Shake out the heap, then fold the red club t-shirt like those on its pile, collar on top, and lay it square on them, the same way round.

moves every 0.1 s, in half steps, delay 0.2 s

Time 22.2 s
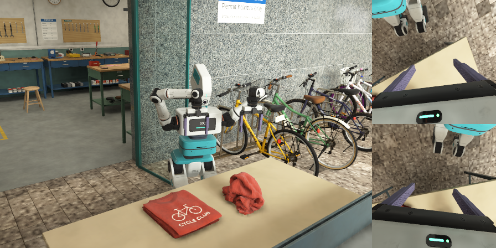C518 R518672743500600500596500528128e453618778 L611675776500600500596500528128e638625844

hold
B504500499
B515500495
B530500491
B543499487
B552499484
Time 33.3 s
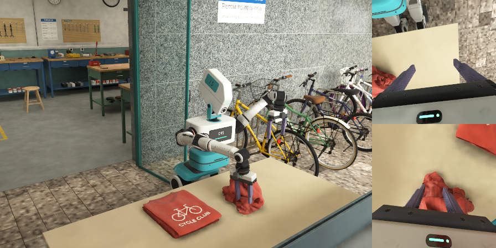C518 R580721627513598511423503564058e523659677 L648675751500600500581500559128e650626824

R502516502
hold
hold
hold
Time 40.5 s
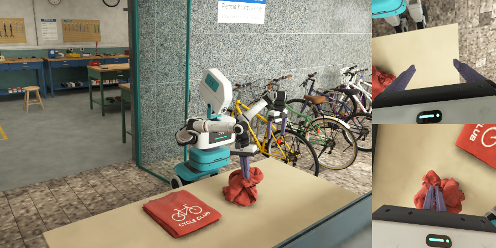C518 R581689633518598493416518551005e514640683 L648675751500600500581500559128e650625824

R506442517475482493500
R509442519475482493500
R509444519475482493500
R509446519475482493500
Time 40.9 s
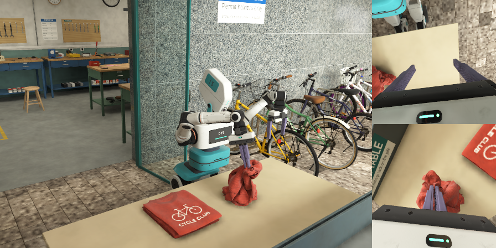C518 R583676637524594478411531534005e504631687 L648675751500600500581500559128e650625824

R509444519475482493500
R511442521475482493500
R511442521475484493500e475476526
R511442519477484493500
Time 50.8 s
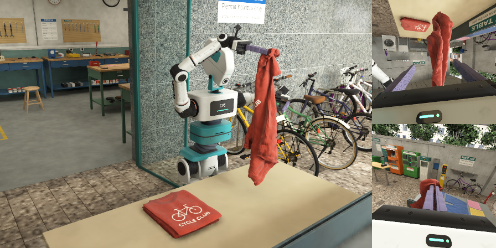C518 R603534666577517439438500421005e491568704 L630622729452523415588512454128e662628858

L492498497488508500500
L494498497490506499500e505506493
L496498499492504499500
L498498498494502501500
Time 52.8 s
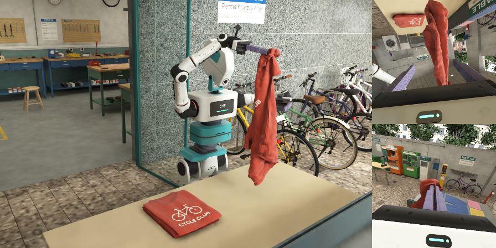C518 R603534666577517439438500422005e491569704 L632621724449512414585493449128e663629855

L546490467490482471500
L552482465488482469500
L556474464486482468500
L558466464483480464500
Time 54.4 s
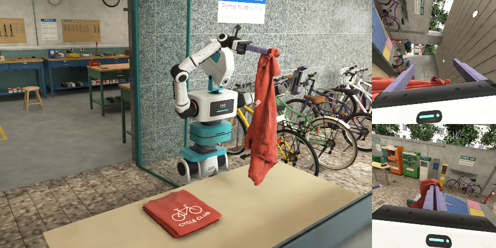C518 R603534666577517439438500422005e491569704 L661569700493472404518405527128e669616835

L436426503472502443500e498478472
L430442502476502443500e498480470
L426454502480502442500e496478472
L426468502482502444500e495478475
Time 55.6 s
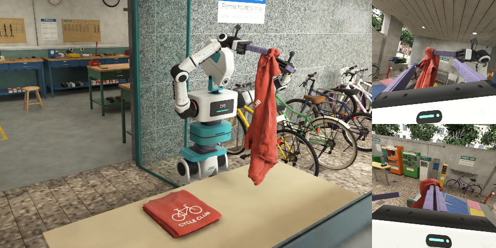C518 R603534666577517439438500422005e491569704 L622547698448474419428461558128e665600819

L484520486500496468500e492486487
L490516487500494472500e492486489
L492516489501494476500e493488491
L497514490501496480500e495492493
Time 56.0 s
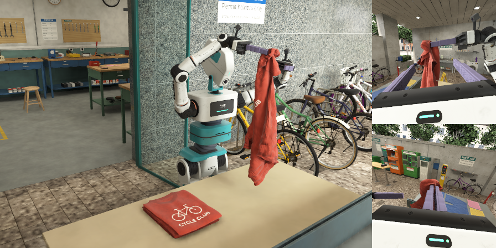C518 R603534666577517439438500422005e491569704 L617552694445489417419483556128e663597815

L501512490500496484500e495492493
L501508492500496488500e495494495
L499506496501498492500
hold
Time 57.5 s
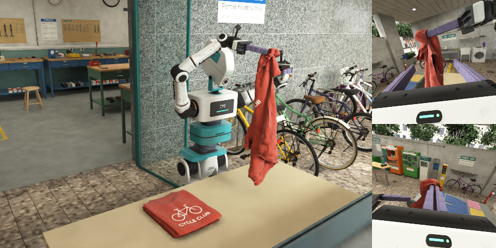C518 R603534666577517439438500422005e491569704 L612561685448500415415500552128e662594810

L464510446
L464506444
L466502442
L466502442
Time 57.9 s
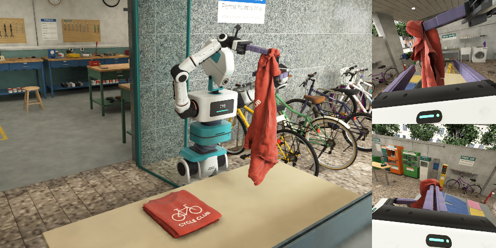C518 R603534666577517439438500422005e491569704 L604564673448500415415500552128e658593799

L471500453
L482500468
L492500485
hold
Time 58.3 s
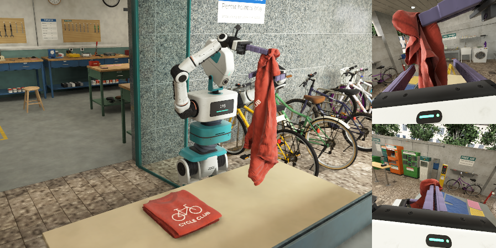C518 R603534666577517439438500422005e491569704 L597565662448500415415500552128e653592787

hold
hold
L500500502500500500460
L500500500500500500460
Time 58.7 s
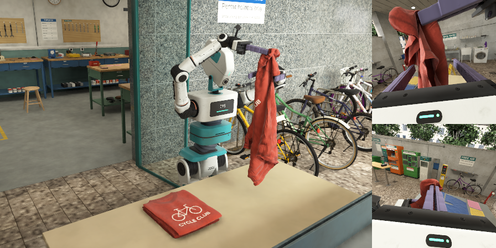C518 R603534666577517439438500421005e491569704 L596565661448500415415500552128e651591786

L500500500500500500460
hold
L500500500500500500460
L500500500500500500460
L500500500500500500460
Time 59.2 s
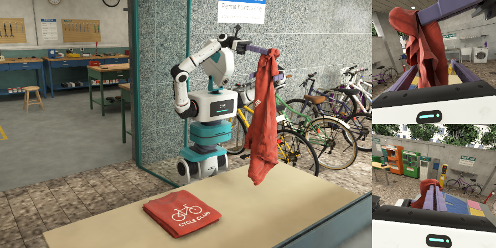C518 R603534666577517439438500421005e491569704 L596565661448500415415500552111e651591786

L500500500500500500490
L500500500500500500490
L500500500500500500490
L500500502500500500490
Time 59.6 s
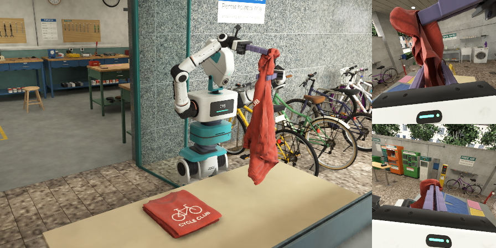C518 R603534666577517439438500421005e491569704 L596565661448500415415500552042e651591786

L500500502500500500490
L500498500500500500490
L498500500500500500490
L498500500500500500490
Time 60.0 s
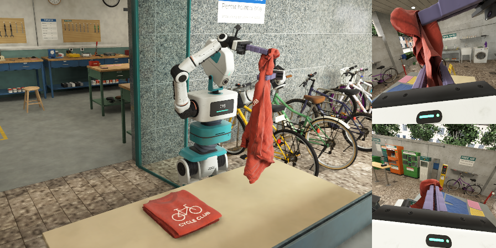C518 R603534666577517439438500421005e491569704 L596565661448500415415500552032e652591786

L500500500500500500490
L500500500500500500490
L500500500500500500490
L500500500500500500490
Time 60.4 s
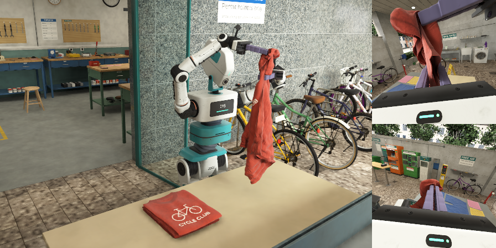C518 R603534666577517439438500421005e491569704 L596565661448500415415500552022e651591786

L500500500500500500490
L500500500500500500493
L500500500500500500493
L500500500500500500494
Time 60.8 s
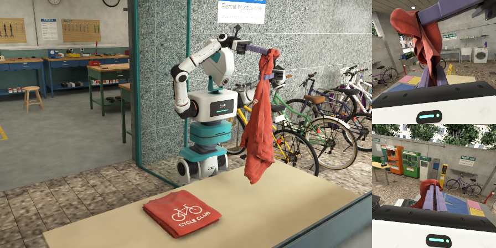C518 R603534666577517439438500421005e491569704 L596565661448500415415500552014e651591786

L498500500500500500494
L498500500500500500495
hold
hold
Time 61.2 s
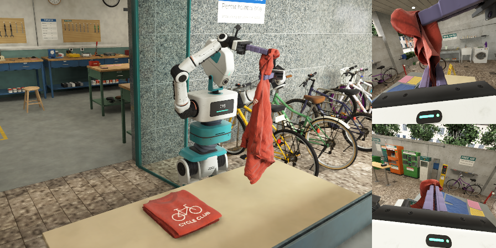C518 R603534666577517439438500422005e491569704 L596565661448500415415500552011e651591786

hold
hold
hold
hold
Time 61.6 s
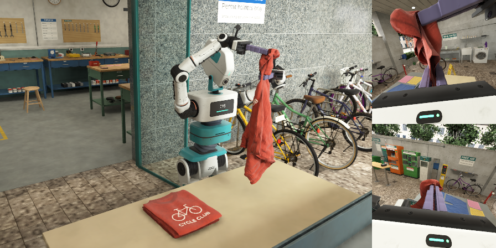C518 R603534666577517439438500422005e491569704 L596565661448500415415500552011e651591786

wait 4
R500500500500500500540
R500500500500500500540
R500498500500500500540
R500498502500500500540
R500498502500500500540
R500502500500500500540
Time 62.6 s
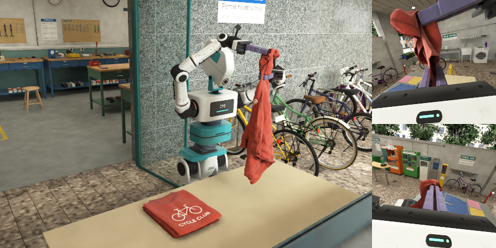C518 R603534666577518439438500422016e491569704 L596565661448500415415500552011e651591786

R500502500500500500525
hold
R500500500
hold
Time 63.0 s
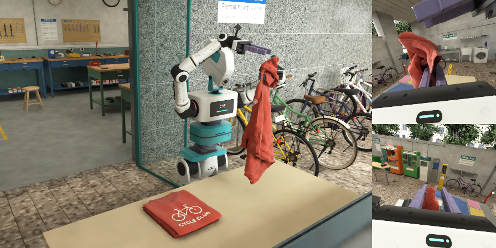C518 R603534666577518439438500422059e491569704 L596565661448500415415500552011e651591786

hold
hold
R478494513 L502500500
R455488526e467504498 L506500499
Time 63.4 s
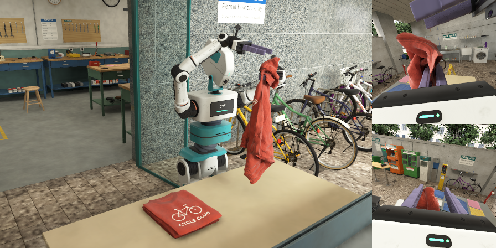C518 R603534666577518439438500422070e491569704 L596565661448500415415500552011e651591786

R436486533e462512487 L508498499
R431492530500500500500e463520481 L512498496500498498500
R447502511500498500500e467524480 L519500491500488500500
R469512492498496498500 L524500487500478500500
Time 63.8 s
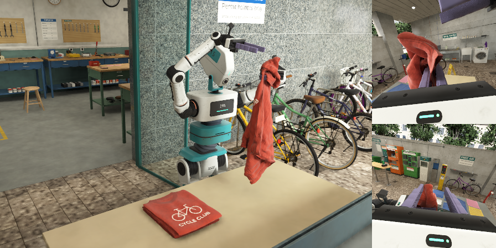C518 R594532671577517439438500422070e486570703 L597565660448500415415500552011e652592785

R480526485498494498500 L532502486500472500500
R479540483500492498500 L538504483500470500500
R481556482500492498500 L546502482502468500500
R483566482498494498500 L552502481502466500500
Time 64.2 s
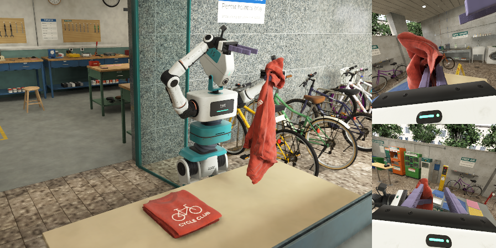C518 R585535671579515441440500420070e478576698 L603565658460500408408500540011e648585790

R483576482498494498500 L556504480500466500500
R486582484499492496500 L560504480500466500500
R488588485500492498500e449560485 L562504481500466500500
R490586487500494498500e455554492 L560502484500468498500
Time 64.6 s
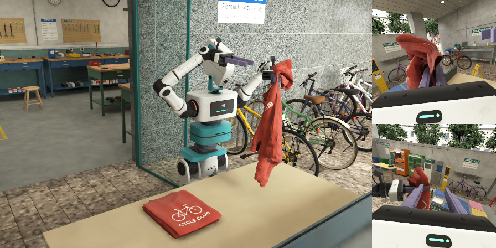C518 R581549667582513445444500417070e468587692 L614566654483500401401500517011e635571794

R493568493498494498500 L549498489500472498500e429478485
R497552494 L535498493500478500500e456490488
R499546496500496500500 L531502494500482500500e476498489
R499548496500496500500 L532504496500482500500e486502488
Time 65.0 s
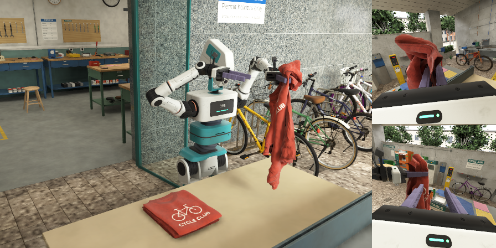C518 R579568664586510449449500414070e458600689 L627566650507500400400500493010e618563793

R499556496500494498500 L540504495500476500500e486502486
R504566497500492498500 L548504496500470500500e481502480
R508570501500492498500 L550506499500466500500e479504479
R515570508500492498500 L551506503500466500500e479506477
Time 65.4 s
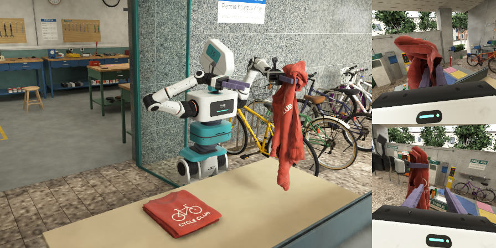C518 R579578663587509452452500412070e454607689 L634567649520499402402500480010e614563790

R522568515498492498500 L551504505500468500500e482508474
R529568518498492498500 L551502505500468500500e490512471
R535568521500492498500 L551504507500466500500e498516470
R542568527500490498500 L550504509500466500500e504518467
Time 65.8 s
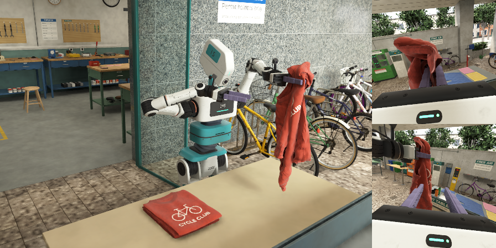C518 R583595665590507458458500409070e451614688 L647568649546499411411501454010e611565785

R547568532500490498500 L550502511500468500500e508522467
R551568535500492498500 L550502513500468500500e507526465
R556568539500492498500 L551500515500468500500e507528463
R554562537498492498500 L549500518498470500500e507530463
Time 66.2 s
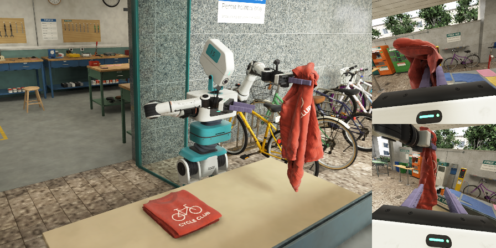C518 R592611672593505464464501407070e455618685 L658569652567500425425501433010e611569778

R543548531498492498500e549532471 L536502515498476500500e504526469
R531532520e537550477 L524502511500484500500e501520478
R513516508500498500500e520538487 L511498507500492498500e500510488
R503504504 Le501502496
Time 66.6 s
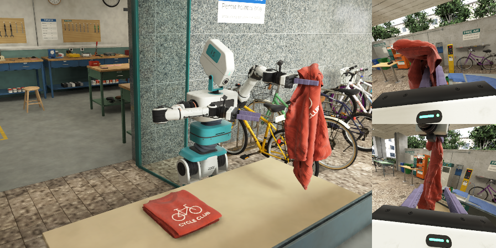C518 R603623679595504469469500405070e466622677 L667569655580500440440500420010e613575771

hold
hold
hold
hold
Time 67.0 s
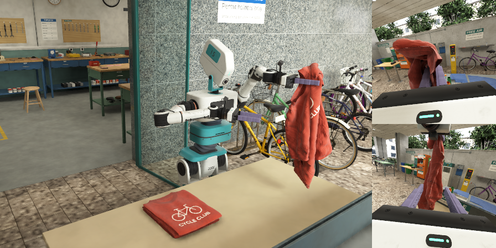C518 R604624680595504470470500405070e469627676 L668569655581499442442500419010e613576770

hold
hold
hold
hold
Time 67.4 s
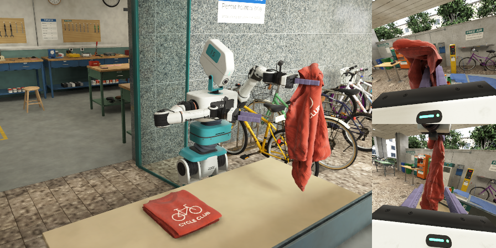C518 R604624680595504470470500405070e469627676 L668569655581499442442500419010e613576770

hold
hold
hold
hold
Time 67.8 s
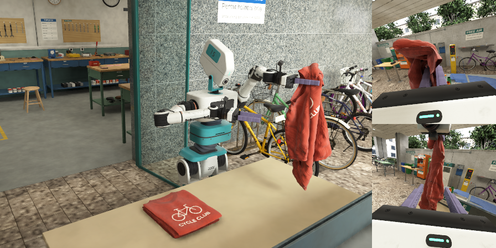C518 R604624680595504470470500405070e469627676 L668569655581499442442500419010e613576770

hold
hold
hold
hold
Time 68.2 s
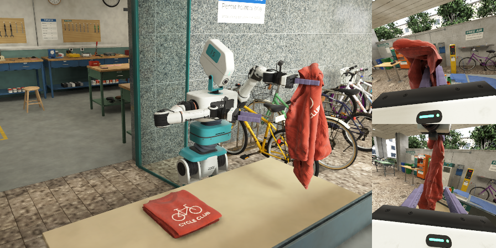C518 R604624680595504470470500405070e469627676 L668569655581499442442500419010e613576770

hold
hold
hold
hold
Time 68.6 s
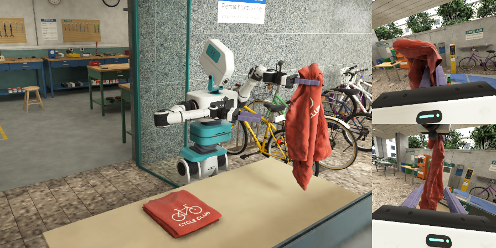C518 R604624680595504470470500405070e469627676 L668569655581499442442500419010e613576770

hold
hold
hold
hold
hold
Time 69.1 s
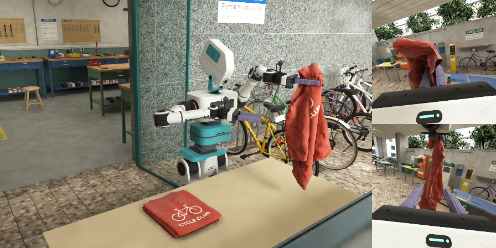C518 R604624680595504470470500405070e469627676 L668569655581499442442500419010e613576770

hold
hold
hold
hold
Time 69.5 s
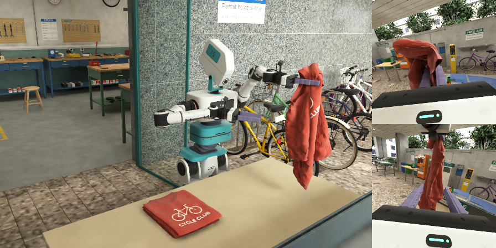C518 R604624680595504470470500405070e469627676 L668569655581499442442500419010e613576770

hold
hold
R518498500503502506494
R540498499506506511500
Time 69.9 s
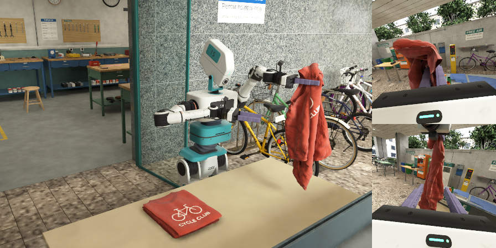C518 R604624680595504470470500405070e469627676 L668569655581499442442500419010e613576770

R560500498507508519500
R572502494509510523500
R573504490509512525500e601436498
R569506489509512525500
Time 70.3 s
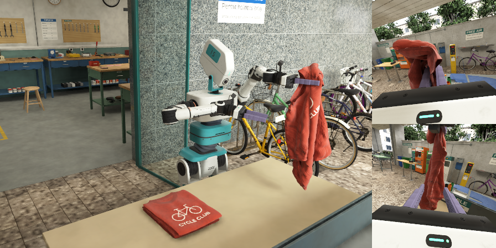C518 R614624679593515466466501406064e480621673 L668569655581499442442500419010e613576770

R566506483507510519500
R566508479504506514500
R567514473
R563520471500500502500e553508505
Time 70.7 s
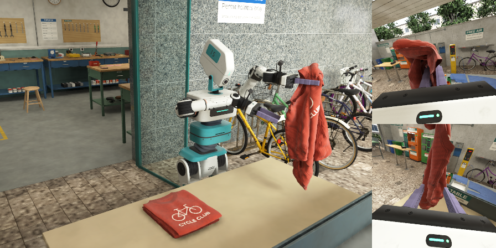C518 R628625677587531461458500409064e501610674 L668569655581499442442500419010e613576770

R549522473e539508505
R534514479500500498500e525508503
R515508490
hold
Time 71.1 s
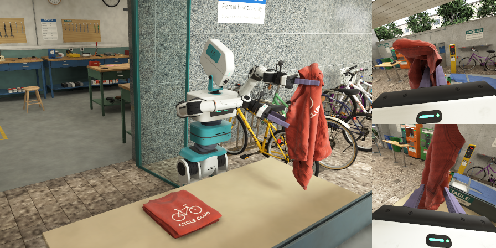C518 R642629671585535460457500409064e513610675 L668569655581499442442500419010e613576770

hold
R500498500
hold
hold
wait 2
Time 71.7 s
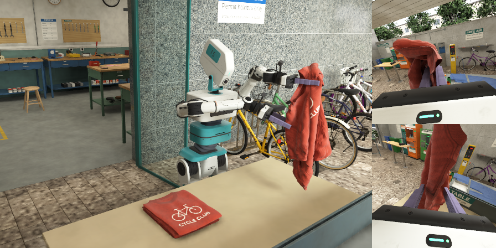C518 R644630669585534460457500410064e514611675 L668569655581499442442500419010e613576770

hold
R500500500500500500460
R500500500500500500460
R500500500500500500460
hold
R500500500500500500460
R500500500500500500476
hold
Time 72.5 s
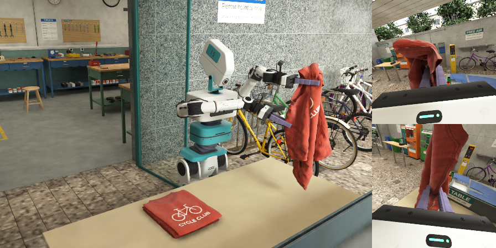C518 R644630669585534460457500409024e514611675 L668569655581499442442500419010e613576770

hold
hold
hold
hold
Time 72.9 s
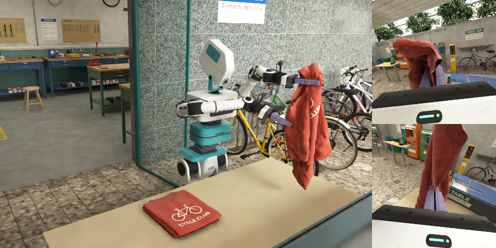C518 R644630669585534460457500410003e514611675 L668569655581499442442500419010e613576770

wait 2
R479496493500502500500 L502500502
R456490486 L503500504500504502500
R436480478500504500500 L503498506500506502500e525492519
R426474474 L503496510500508500500e531492522
R426468474500504502500 L505498509500508500500e530492524
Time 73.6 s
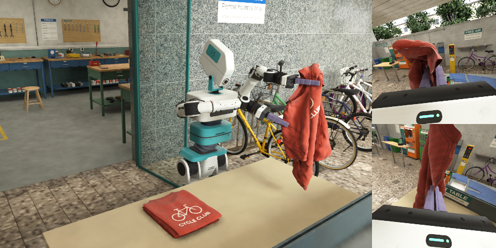C518 R639629668585534459457500410003e510611674 L668569655580500441441500420010e614575771

R432464477500506500500 L501496508500508500500e526494525
R441462480500506500500 L499496508500508500500e525496523
R447458481500506500500 L499498508500510500500e525496523
R455452484500506500500 L497498506500510500500e523496523
